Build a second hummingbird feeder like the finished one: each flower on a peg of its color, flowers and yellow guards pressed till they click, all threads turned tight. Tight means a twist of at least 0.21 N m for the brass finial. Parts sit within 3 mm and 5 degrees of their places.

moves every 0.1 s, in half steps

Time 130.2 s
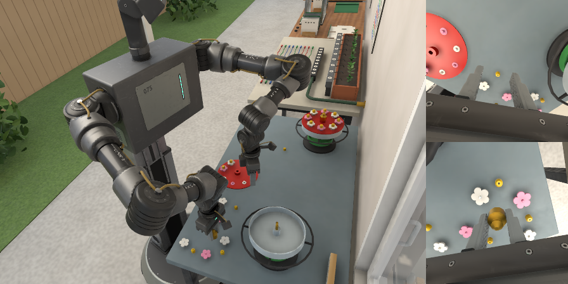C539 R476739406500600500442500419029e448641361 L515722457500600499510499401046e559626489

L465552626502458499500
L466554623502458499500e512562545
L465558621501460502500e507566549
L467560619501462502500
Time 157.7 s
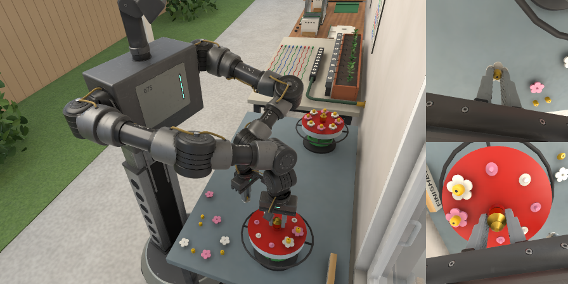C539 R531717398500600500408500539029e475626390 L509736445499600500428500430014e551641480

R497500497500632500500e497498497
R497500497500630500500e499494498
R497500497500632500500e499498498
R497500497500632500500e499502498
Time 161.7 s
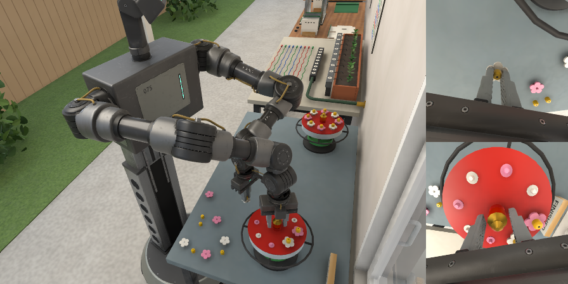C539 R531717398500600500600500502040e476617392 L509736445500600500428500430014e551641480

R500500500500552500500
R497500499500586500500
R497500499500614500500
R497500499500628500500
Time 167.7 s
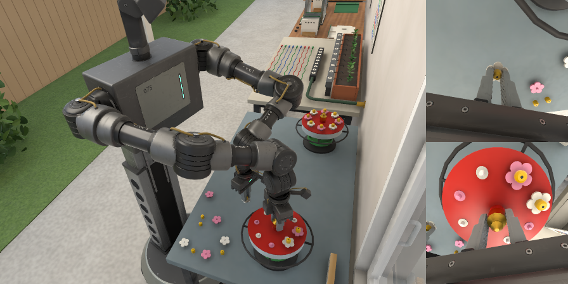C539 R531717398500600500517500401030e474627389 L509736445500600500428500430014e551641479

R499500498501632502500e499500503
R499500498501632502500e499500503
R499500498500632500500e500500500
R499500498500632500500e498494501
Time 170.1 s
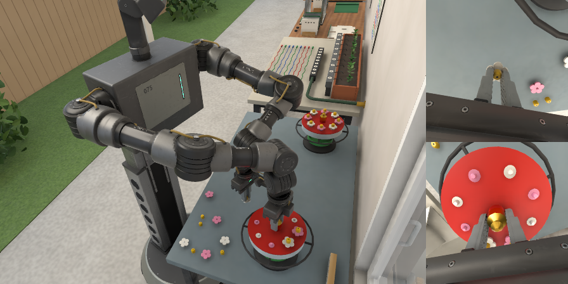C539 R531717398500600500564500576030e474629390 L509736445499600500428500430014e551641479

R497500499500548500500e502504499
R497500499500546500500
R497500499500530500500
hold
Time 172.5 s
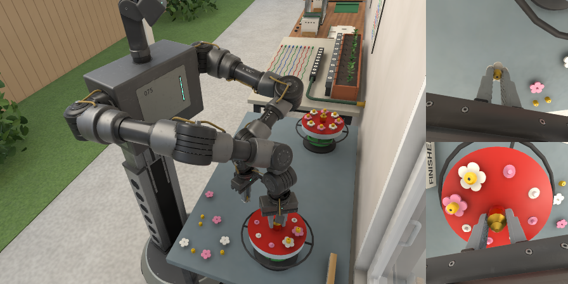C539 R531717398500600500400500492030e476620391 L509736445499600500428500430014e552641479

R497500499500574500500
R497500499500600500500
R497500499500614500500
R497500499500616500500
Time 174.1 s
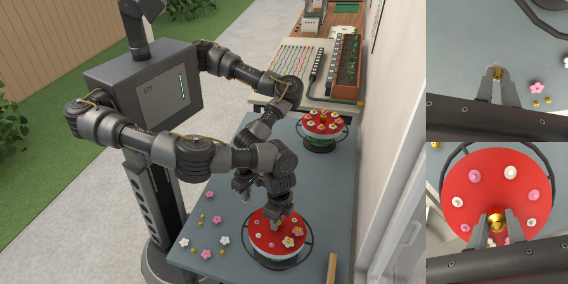C539 R531717398500600500562500579028e474629389 L509736445499600500428500430014e551641480

R499498498500474500512e505488502
R499498498500446500500
R499498498500412500500
R499500503500390500500
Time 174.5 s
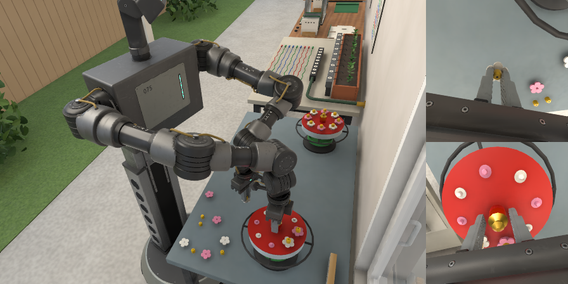C539 R531717398500600500534500594040e474627389 L509736445500600500428500430014e551641479

R501500502500378500500e502472506
R501500502500376500500
R500498500500374500500
R498500501500372500500
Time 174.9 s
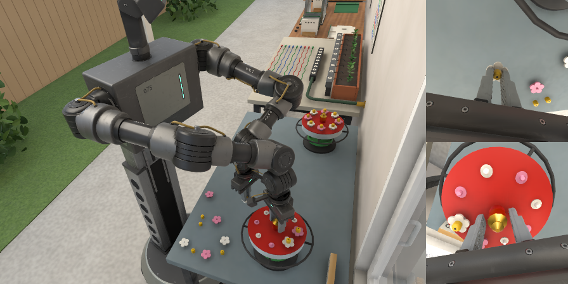C539 R531717398500600500463500593040e475622391 L509736445499600500428500430014e551641479

R498500501500374500500e503486503
R498500501500374500500e502496499
R500498500500376500500e502500499
R501498497500374500500e503498501
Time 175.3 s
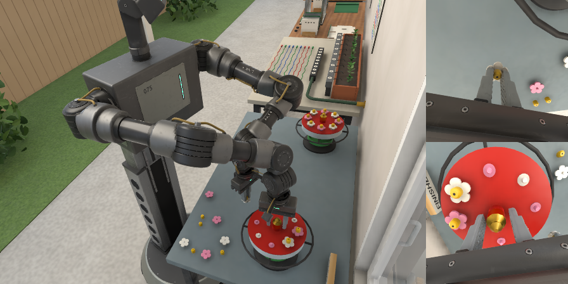C539 R531717398500600500402500521040e476620391 L509736445500600500428500430014e551641479

R500500500500376500500e503498501
R500500500499376498500e501498496
R500500500499374498500e499500496
R500500500500374500500e502500499
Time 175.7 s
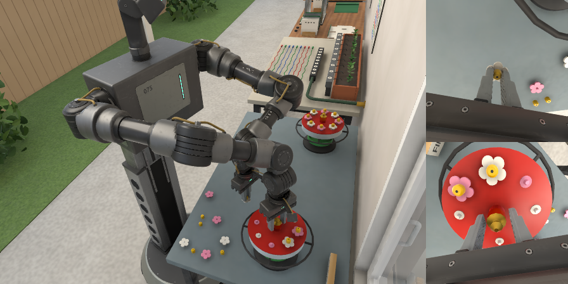C539 R531717398500600500420500441040e476619391 L509736445499600500428500430014e551641480

R500500500500374500500e499502503
R500498500500374500500e501502497
R500498500500376500500
R498502501500380500500e502500499
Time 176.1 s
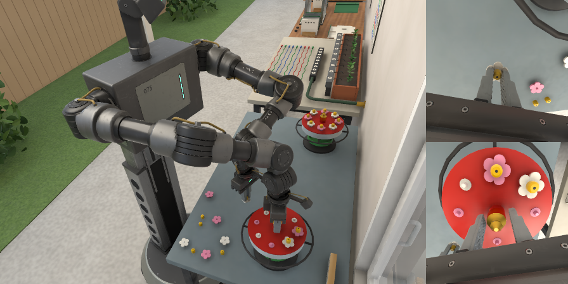C539 R531717398500600500492500400040e476619391 L509736445499600500428500430014e551641480

R500498500500400500500e500504500
R498500501502428499460
R500500500500480500500
R500500500500532500500
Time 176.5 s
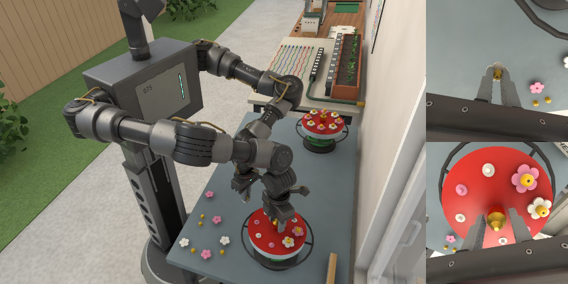C539 R531717397500600500540500409039e476619391 L509736445499600500428500430014e551641480

R501500502500582500500
R500500500500610500500
R500500500500622500500
R501500497500624500500
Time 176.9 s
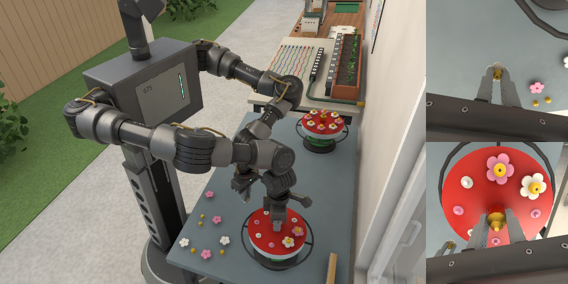C539 R531717398500600500487500401029e475624390 L509736445499600500428500430014e551641480

R499500498500626500500e496520495
R499500498500626500500e497506497
R499500498500628500500e499496498
R499500496500626500500
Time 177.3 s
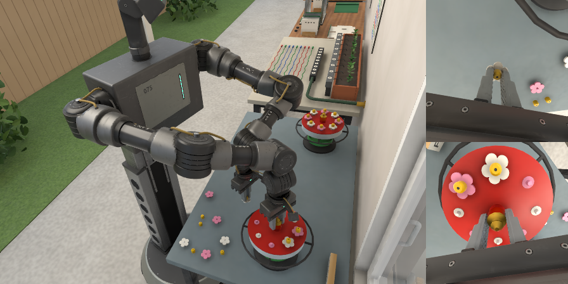C539 R531717398500600500411500455029e475626390 L509736445500600500428500430014e551641480

R499500496500624500500e499502498
R499500496500626500500e499500498
R499500496500628500500e502496499
R497500497501630502500e501498502
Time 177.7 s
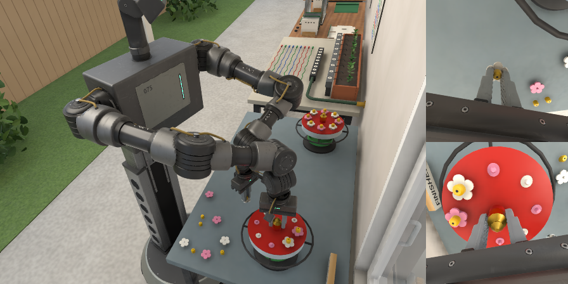C539 R531717398500600500407500536030e475626390 L509736445500600500428500430014e551641480

R498500501500628500500e502498499
R500500500500628500500e500502500
R500498500500628500500e500502500
R500498500501628502500e499500503
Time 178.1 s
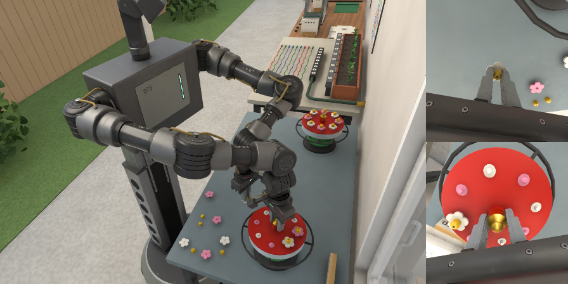C539 R531717398500600500466500594030e475626390 L509736445500600500428500430014e551641480

R500500500500628500500e500502500
R499500498500624500500e500500500
R499500498500604500500
R499500498500580500500
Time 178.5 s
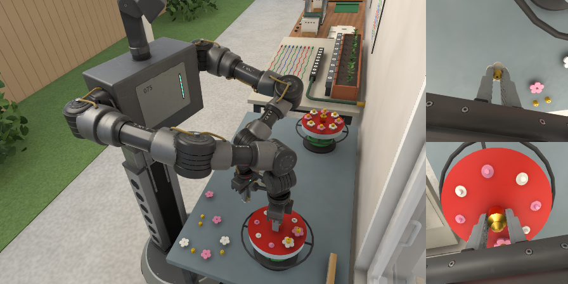C539 R531717398500600500543500590029e475627390 L509736445499600500428500430014e551641480

R499500498500546500500
R499500498500520500500
hold
hold
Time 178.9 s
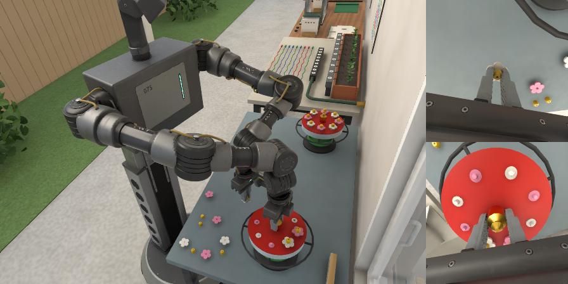C539 R531717398500600500561500580030e474628390 L509736445499600500428500430014e551641480

R499500498500500500513
hold
hold
hold
hold
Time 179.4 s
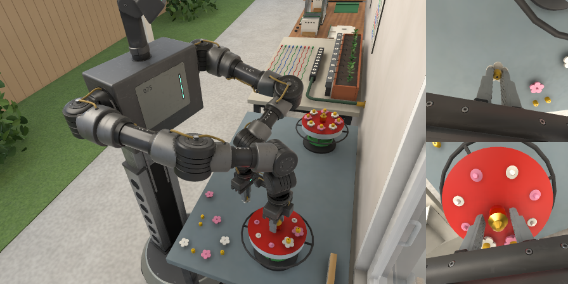C539 R531717397500600500561500579043e474628390 L509736445500600500428500430014e551641480

hold
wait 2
R498496501
R498484501
R500466500500498500500
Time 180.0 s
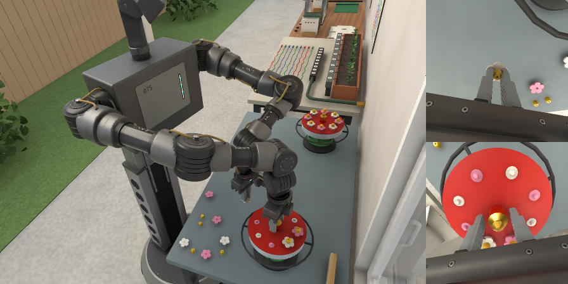C539 R531716398500600500561500579043e474628389 L509736445500600500428500430014e551641480

R500434500500488500500e498442490
R492414501500476500500e491420480 L500498500
R455444499500456500500e467432446 L500486500
R411498501500438500495e445458420 L503470497
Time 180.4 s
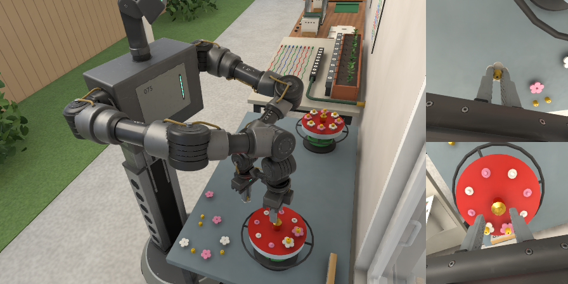C539 R528703398500600500548500588043e472615384 L509735445499600500428500430014e551640480

R382546496500426500500e436488413 L513446483e505444492
R377568496503424501491e440512424 L526424467e506414487
R380582499503422501500e447530436 L547412447e503404486
R387590501501420502500 L564416432
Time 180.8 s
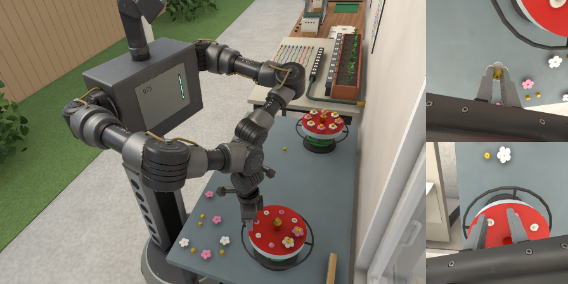C539 R508713397500600500505500600034e460616369 L512724441500600500428500430014e553626478

R396598502500420500500 L580430415
R404606501500422500500 L588442408
R423608500500426500500 L590458401
R444604499500432500500e477578489 L589470399499500498500
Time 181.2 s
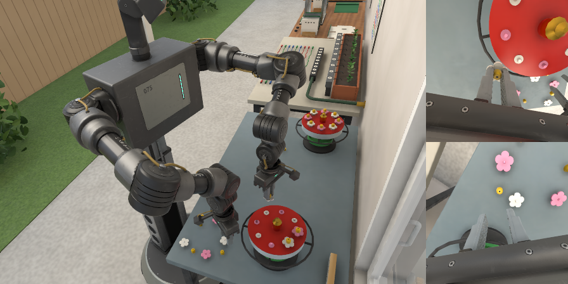C539 R488732397500600500453500588034e453628363 L528711425499600500428500430014e550617474

R468582499500448500500e484568497 L585486407
R485554501500468500500 L577502419
R498526501 L555516441
R501510502500496500500 L531524467
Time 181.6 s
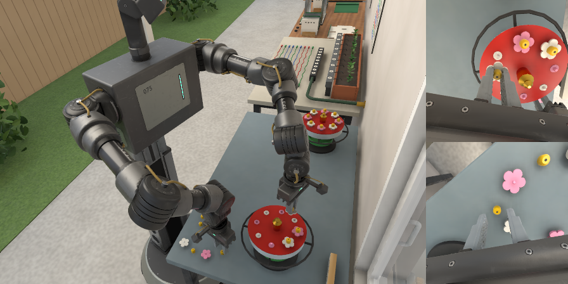C539 R482748397500600500428500569034e451638363 L545709406499600500428500430014e540618463

R500500500 L513520489
hold
hold
hold
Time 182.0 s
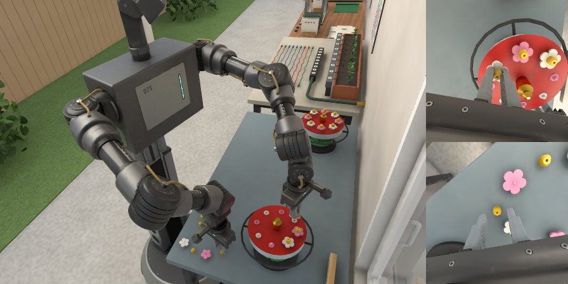C539 R482748397500600500427500569034e451638363 L547712404500600500428500430014e538620461

hold
hold
R501512502 L500508500500502500500
R501522504500500500493e498526505 L503516501500506500500
R501532502 L503520501
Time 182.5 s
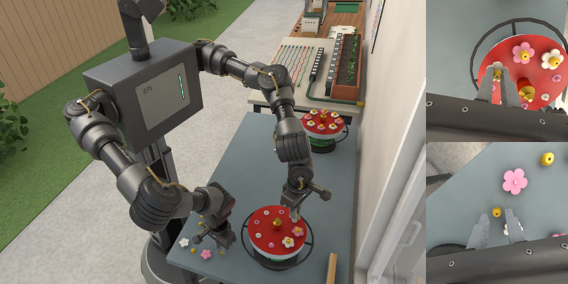C539 R482750397500600500427500569028e451640363 L547713404500600500427500431014e537621461

R502534499 L501518502
R500524500 L500524500
R501512502500500500474 L500528500
L500522500
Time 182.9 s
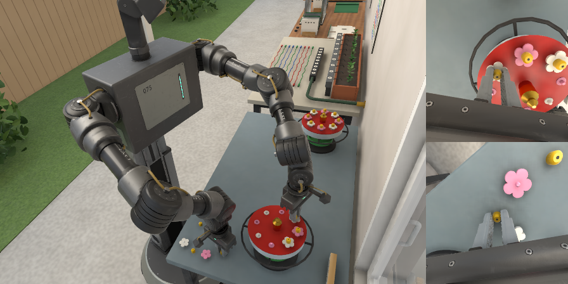C539 R483754398500600500427500569015e451644364 L547717404500600500427500432014e537624460

L500520500
hold
L500518500
L500508500
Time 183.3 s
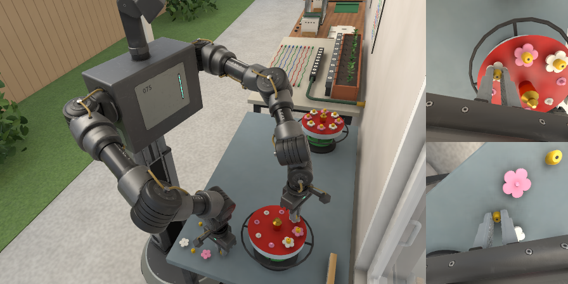C539 R482754398500600500427500569014e451644364 L547717404500600500427500432014e537624460

L500498500
L500496500
R499500498
R500488500500504500500
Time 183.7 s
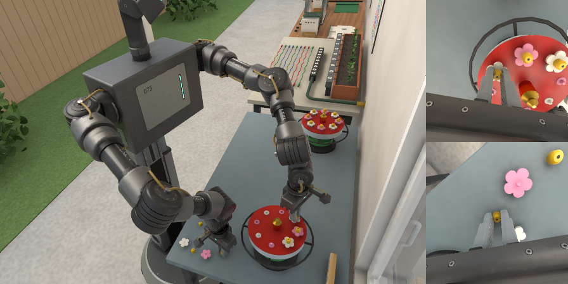C539 R483754397500600500428500569014e451644364 L547717404500600500427500432014e537623461

R501472502500510500500
R503442509500524500500
R503426520500538500500
R510442545500548500500 L500494500
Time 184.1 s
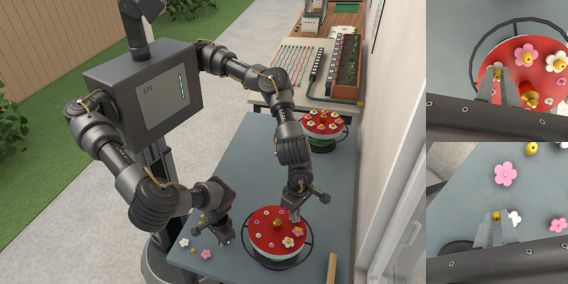C539 R483745399500600500438500579014e450639362 L547717404500600500427500432014e537623461

R514478563498548501500e535502532
R511512553499542503500e532522535
R506524528500532500500e514526520
R500520506502518499500
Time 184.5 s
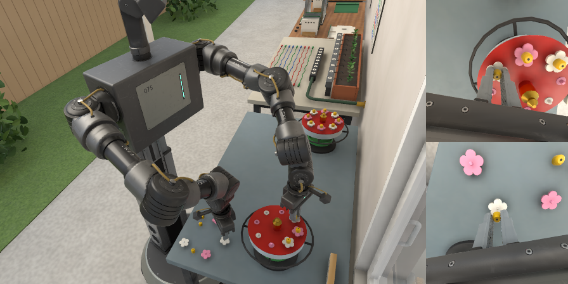C539 R486745408500600500465500594014e455641367 L547717404500600500427500432014e537623461

hold
hold
hold
hold
